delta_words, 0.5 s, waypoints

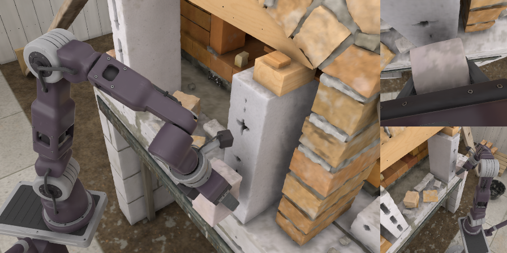R 68 607 466, 39 87 32, 65 -1 -76, 69. Camera 742, 0 66 75, 100 -1 0

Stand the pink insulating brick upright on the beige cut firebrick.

R left 73 up 21 away 156 tipnear 1 ccw 11 tipleft 1 close 10
